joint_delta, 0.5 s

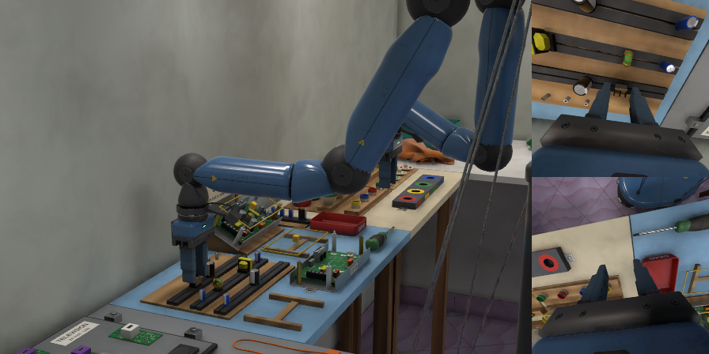R joints 17 -6 120 0 -114 -23, 370 -305 119, 0 0 -100, -9 100 0, 45. L joints 16 20 73 0 -93 -11, 542 348 43, 0 0 -100, -8 100 0, 36. Torso joints 750. Base. Camera -392 1637 650, 49 -84 -24, -86 -50 -1

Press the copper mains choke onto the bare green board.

L500500499500501500464 B500500500
